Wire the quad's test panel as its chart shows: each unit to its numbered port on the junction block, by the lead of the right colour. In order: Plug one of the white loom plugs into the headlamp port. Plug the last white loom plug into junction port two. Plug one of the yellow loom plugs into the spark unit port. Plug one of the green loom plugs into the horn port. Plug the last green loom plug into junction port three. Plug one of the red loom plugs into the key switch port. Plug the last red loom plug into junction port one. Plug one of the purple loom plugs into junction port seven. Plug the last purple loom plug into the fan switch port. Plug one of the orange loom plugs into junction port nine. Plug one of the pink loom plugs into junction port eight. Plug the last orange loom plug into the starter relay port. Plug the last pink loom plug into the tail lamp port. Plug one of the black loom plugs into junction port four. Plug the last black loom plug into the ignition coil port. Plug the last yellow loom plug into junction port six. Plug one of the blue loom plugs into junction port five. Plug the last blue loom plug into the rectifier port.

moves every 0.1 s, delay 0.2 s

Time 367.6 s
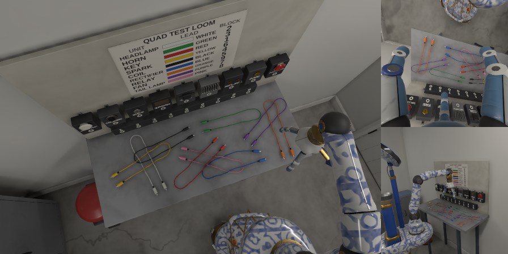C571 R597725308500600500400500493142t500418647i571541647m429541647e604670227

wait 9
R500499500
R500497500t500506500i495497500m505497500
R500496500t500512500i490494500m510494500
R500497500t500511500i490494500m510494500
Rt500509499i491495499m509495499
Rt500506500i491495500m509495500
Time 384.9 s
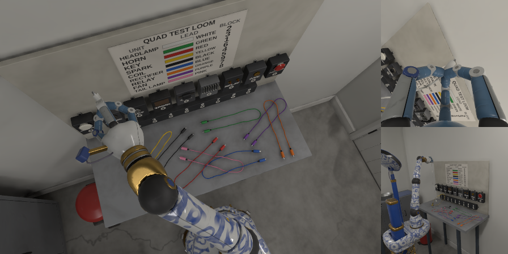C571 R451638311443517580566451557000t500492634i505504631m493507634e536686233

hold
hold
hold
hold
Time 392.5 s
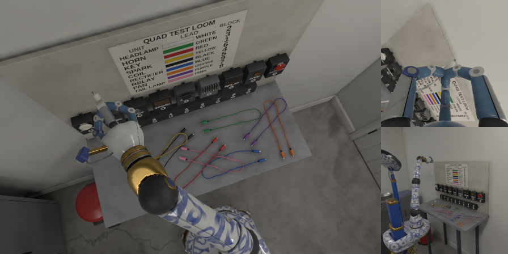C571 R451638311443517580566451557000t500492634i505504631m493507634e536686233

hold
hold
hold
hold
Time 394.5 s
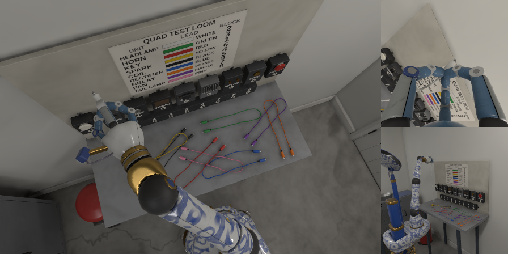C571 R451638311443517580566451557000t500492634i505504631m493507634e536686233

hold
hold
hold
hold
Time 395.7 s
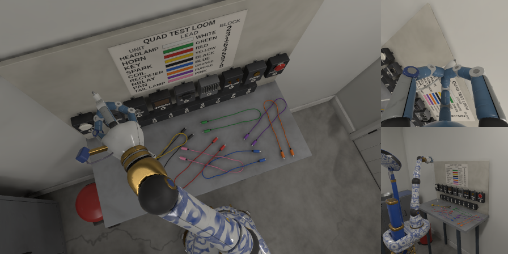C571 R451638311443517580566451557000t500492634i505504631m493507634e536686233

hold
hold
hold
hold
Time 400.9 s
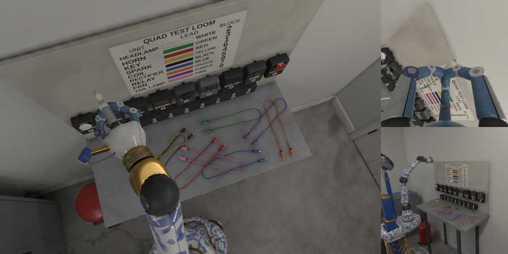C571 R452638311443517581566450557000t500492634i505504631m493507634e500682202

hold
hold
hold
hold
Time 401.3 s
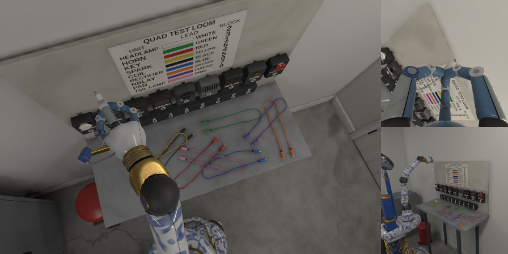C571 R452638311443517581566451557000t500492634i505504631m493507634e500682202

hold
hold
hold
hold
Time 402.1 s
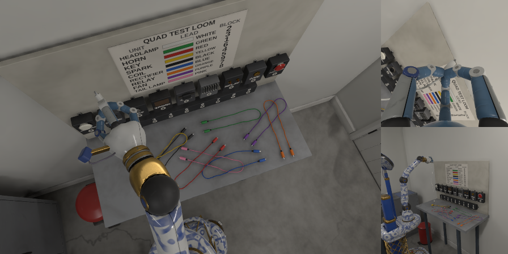C571 R452638311443517581566451557000t500492634i505504631m493507634e500682202

R494499492499500499500
R492499489498500499500
R490499486498500499500
R488498484497500499500t500517486i483490484m521485479
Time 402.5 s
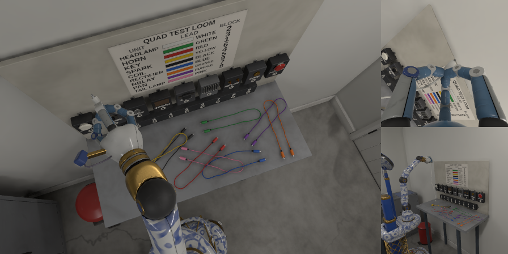C571 R450638308443519580565451558000t500492634i505504631m493507634e500682201

R485498481496499499500t500515488i486491487m519487482
R483499479496499499500
R481500476496500499500
R479501473495500499500
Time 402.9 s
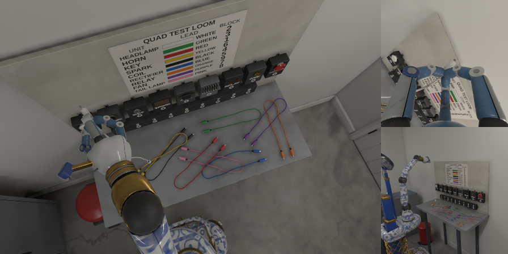C571 R443637300443524579564453561000t500492634i505504631m493507634e499682199

R476504471493499498500
R474509470492499499500
R473517471491500500500t500516487i485490486m520486480
R474525473490500499500t500517486i484490484m521486479
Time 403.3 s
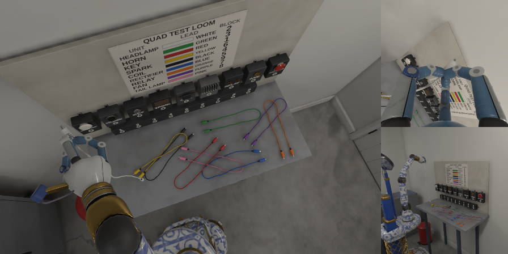C571 R433640287443532576563458565000t500492634i505504631m493507634e498682197

R477535479490499500500i483489483m522485477
R481544486489499501500t500519484i481488481m523484475
R485549491489500502500t500520483i480488479m524484473
R487552496489500502500
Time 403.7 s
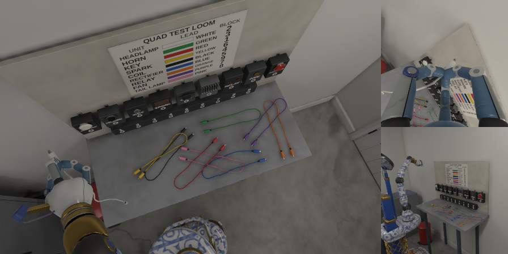C571 R423655278443543570563468571000t500492634i505504631m493507634e499683189

R488552498490500502500
R488552498490500503500
R488551498489500504500
R489551499489501505500
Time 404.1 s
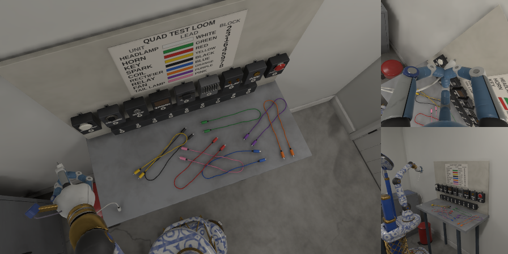C571 R417679276441550563565482574000t500492634i505504631m493507634e501684181

R489552501489501506500
R489552502489501506500
R490552506489502507500
R491552509490502508500
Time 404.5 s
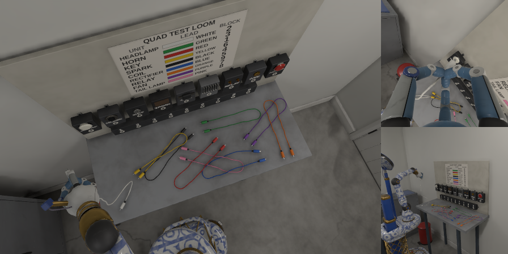C571 R412702276438555556567500575000t500492634i505504631m493507634e502684180

R493552513490502509500
R494550518490503509500m524483473
R495548523491503510500i480487479
R497547527492503510500
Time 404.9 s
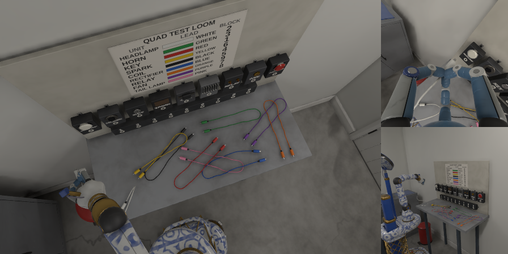C571 R408724281433555550568520570000t500493634i505504631m493507634e502683188

R499544530493503510500
R499543533493504510500
R499541536494504511500
R500538537495504511500
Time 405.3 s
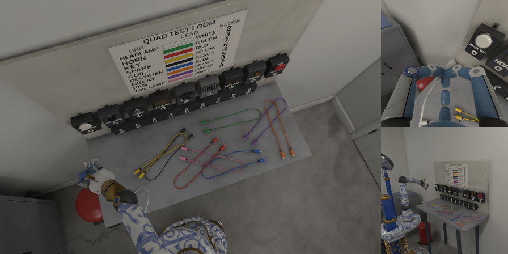C571 R407745294427550547567538563000t500493634i505504631m493507634e497683204

R499530537497504509500
R497522535498503507500
R494513531
R492506528501501502500
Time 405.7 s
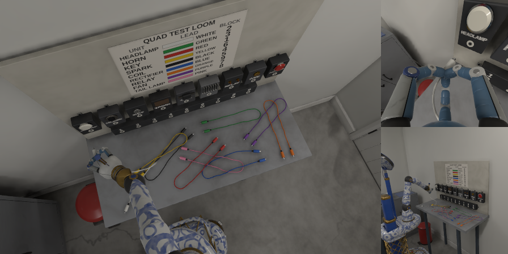C571 R406760309424545547565551556000t500493634i505504631m493507634e489687222

R494502518
R497499509
hold
R500498501
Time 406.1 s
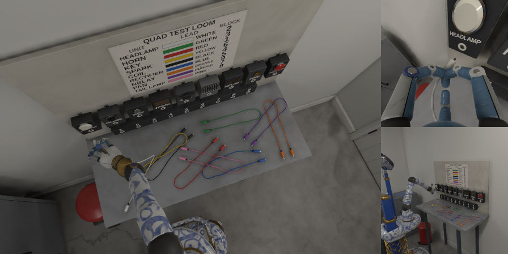C571 R403762318424543548565552556000t500493634i505504631m493507634e486690229

hold
hold
hold
hold
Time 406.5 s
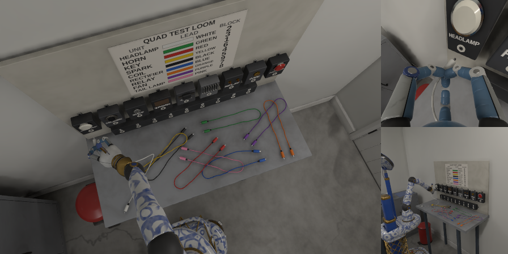C571 R403761318424543548565552556000t500493634i505504631m493507634e486690229

hold
R500499500
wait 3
R498499505499500500500t500517486i483489484m521485479
R496498509t500515488i485490487m519486482
R495498511498499500500
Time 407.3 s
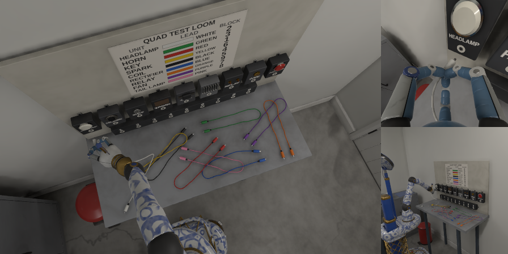C571 R403761318424543548565552556000t500492634i505504631m493507634e486690229

R495498510498499500500m519486481
R496498510
R496499509499500500500
R496500507
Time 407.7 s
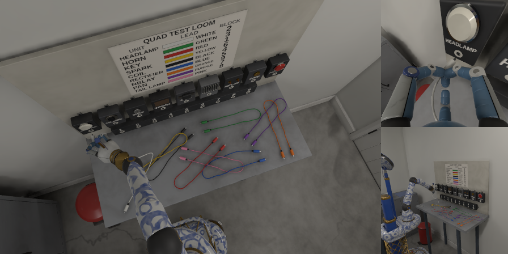C571 R401761323423544546564553555000t500492634i505504631m493507635e485692233

R497501505
R498501503
R498501503
R498501503t500517486i484490484m520486479
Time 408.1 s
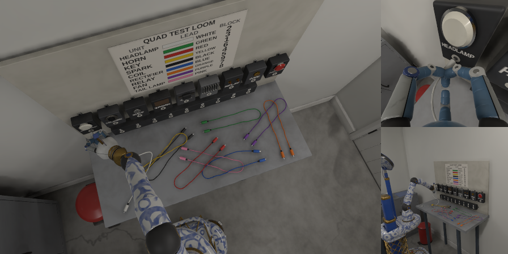C571 R400761326423545546564554555000t500492634i505504631m493507635e484693235

R499500503t500518484i482489482m522485476
Rt500520482i480488479m524483473
R500500503
hold
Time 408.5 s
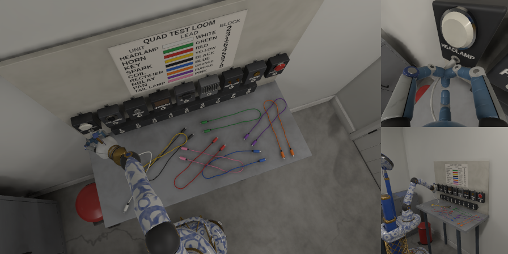C571 R399761326423545546564554555000t500492634i505504631m493507635e484694236

hold
R499500505
R498500507
R498500507
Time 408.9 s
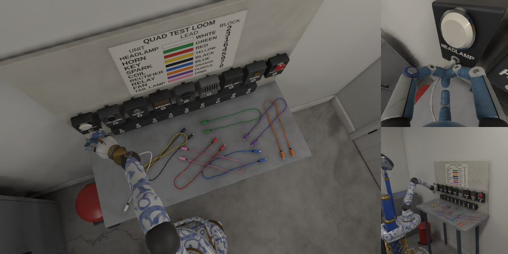C571 R399761326423545546564554555000t500492634i505504631m493507635e484694236

R498500508i480487479
hold
R499501508
R498501509
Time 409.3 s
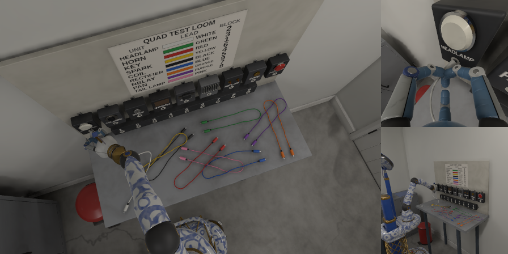C571 R399760327423545546564554555000t500492634i505503631m492506635e483694236

hold
hold
hold
R499502503
R500502501
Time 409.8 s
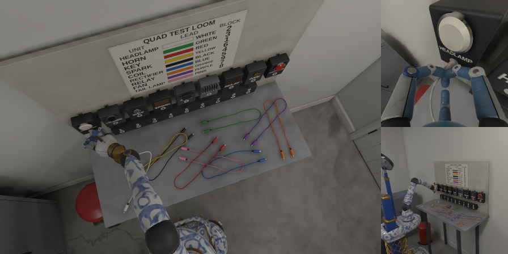C571 R399760328423545546564554555000t500492634i504503631m492506635e483694237

R500501500
R500501500
Rm525484472
hold
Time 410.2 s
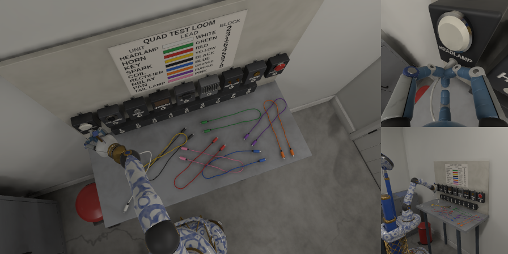C571 R399760328423544546564554555000t500492634i505503631m493506635e483694236

hold
R500500500t500518484i482489481m522485475
Rt500506492i494495492m510492487
Rt500492498i508504500m495501496
R501499498t500487500i513507501m489504498
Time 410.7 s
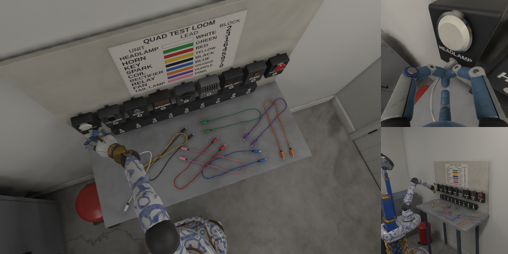C571 R399761328423544546564554555000t500492634i505503631m493506635e483694236

R503498496t500486502i513508503m488505500
R505497495t500493500i508505502m492504501
R509495493t500499499
R514492492
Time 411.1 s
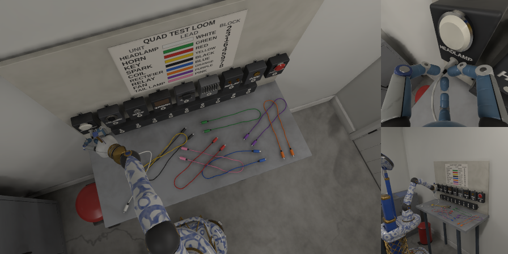C571 R400760326423545546564554555024t500479634i516510632m483510632e484693235

R516491493m500500501
R515491495
R510495496
R504497498
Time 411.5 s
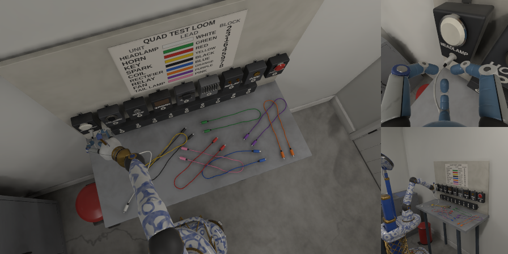C571 R406757323423544546564553555026t500479632i518511632m481511633e488690230

R501499500
hold
hold
hold
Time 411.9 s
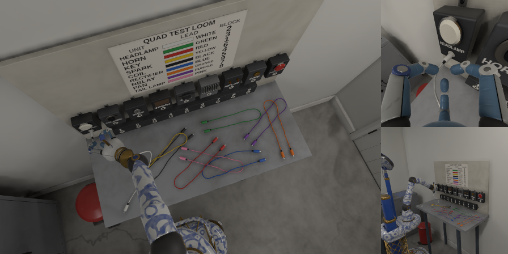C571 R407756323423545546564554555026t500479632i518511632m481511633e488690229

R507498489495496500500
R514497477491492500500
R518496470488490499500
R517497467487488498500
R517499468486487496500
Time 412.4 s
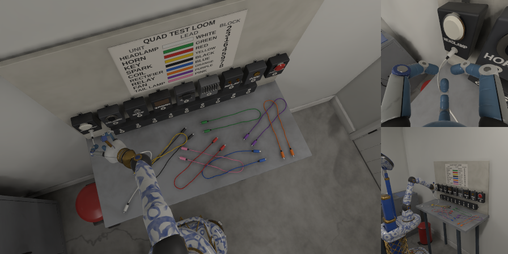C571 R411755316420548537560558555026t500479632i518511632m481511633e491688226

R516500470486487495500
R513502473486487494500
R510503477487487492500
R506506482488486491500
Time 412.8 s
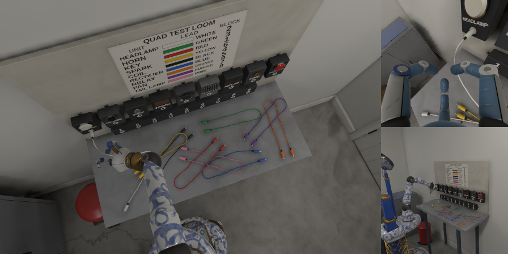C571 R418755302419557512554565553026t500479632i518511632m481511633e494687224

R502509486489486491500
R499511491491486490500
R497513494493486489500
R496514495494486489500
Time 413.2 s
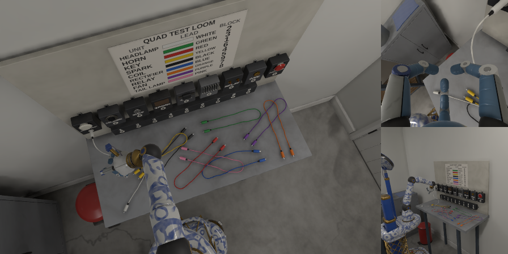C571 R421758294427567486552567553026t500479632i518511632m481511633e491690231

R498514495496485489500
R502514493498485490500
R506514490499484491500
R511515486499483492500
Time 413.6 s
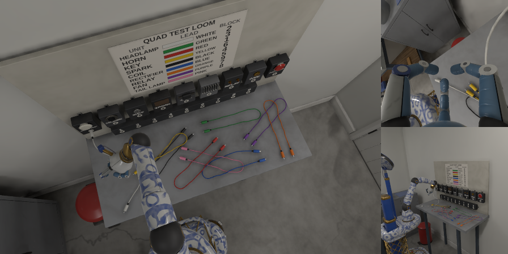C571 R420765291445577467551562559026t500479632i518511632m481511633e485695239

R513519482499483494500
R514528478498483496500
R515535474496483497500
R515538471494485498500
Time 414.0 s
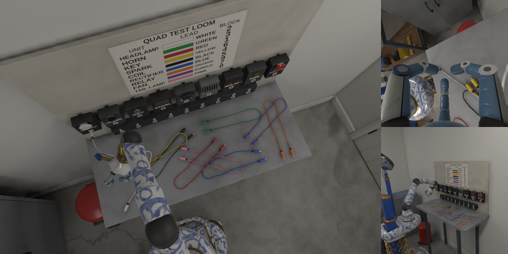C571 R426773284463581455541558570026t500479632i518511632m481511633e482698242

R515538471494488498500
R511536479495492498500
R506532489497495498500
R503521496
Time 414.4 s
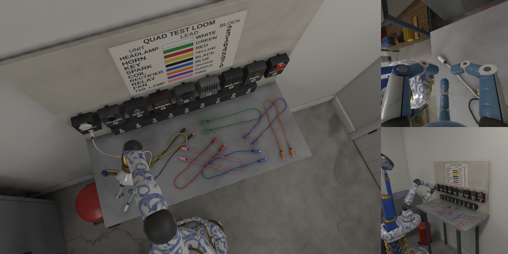C571 R432789271475578442528563573026t500479632i518511632m481511633e480701246

R501509499
R500502500
hold
R500500500
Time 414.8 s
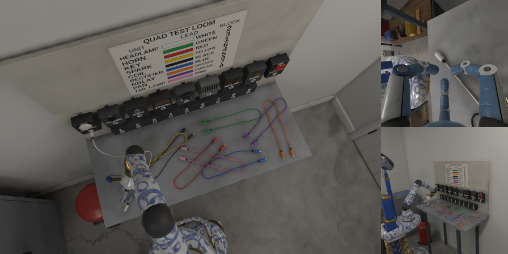C571 R434797269478577440526564572026t500479632i518511632m481511633e479703248

hold
R499500498
R497502491500501500500
R494504483500503500500
R493507481500503501500
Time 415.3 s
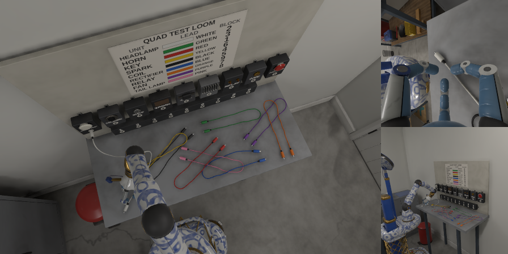C571 R433798268478577440527564572026t500479632i518511632m481511633e479702247

R495511483500502501500
R497512491
R499512497
R500511500
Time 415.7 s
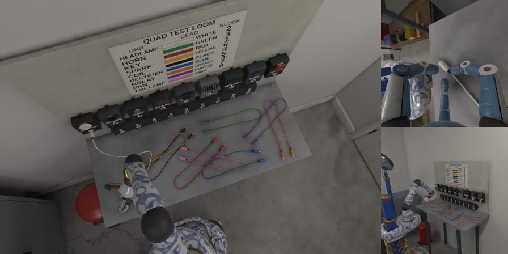C571 R431802261475577440529564571026t500479632i518511632m481511633e478701245

R500508500
R500506499
R500505499
Ri500503502m501504501
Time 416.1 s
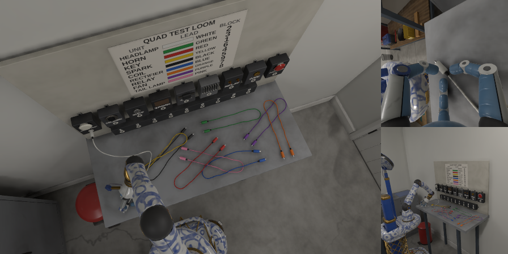C571 R431805261476577441529564572024t500479632i518508631m482507632e478702246

Ri500504502
Rt500503500i498503501m503503501
Rt500505500i495501501m505501501
R499504498498500500500t500505500i495500501
Rt500504500m505500500
Rt500504500i495500500m505500500
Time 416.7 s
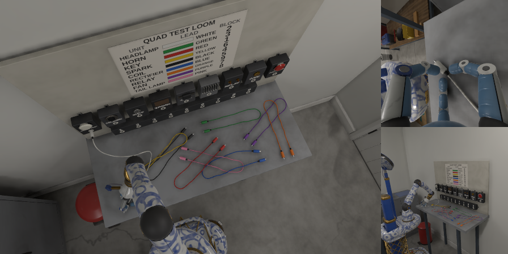C571 R431805261476577441529564571018t500484632i517506632m484506632e478702246

R500503498t500504500i495500500m505500500
Rt500501500i495500500m505500500
Rt500499500i495500500m505500500
Ri495500501m504499501
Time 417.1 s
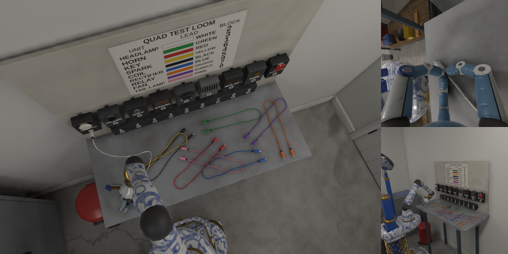C571 R431805261476577441529564571009t500487632i512505632m489505632e478702246

Ri499502500m501502500
Rt500504498i496500497m504500497
hold
Rt500505498i495499497m505499497
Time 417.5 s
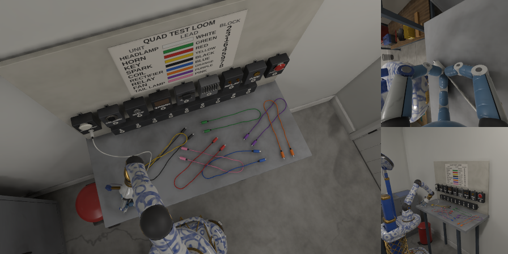C571 R431805261476577440529564571007t500486632i510504632m490504632e478702247

R500502500
Ri494498496m506498496
Ri493497495m507497495
R500501500t500504499i492497495m508497495
R500494500i491497494m509497494
R500486500t500505498i491496493m510496493
R500479500i490495492m510495492
R501476500t500505498i489496493m510496493
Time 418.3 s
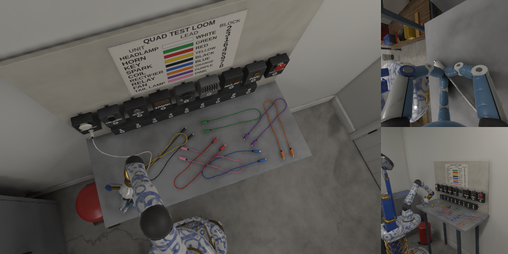C571 R430803261476576440529565571004t500489631i509504632m491504632e478701245

R500482500i489496492m511496492
R500491500t500505498i488495492m512495492
Rt500505497i487494490m513494490
Rt500506497i486494490m514494490
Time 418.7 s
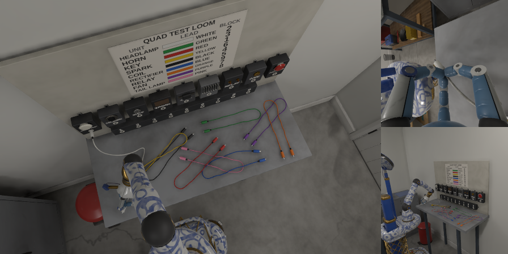C571 R431795261476577440529564571001t500492629i509503632m491503632e480698242

Rt500507496i485494489m515493489
Ri485493488m515493488
Rt500508495i483492487m516492487
Ri483492486m517492486
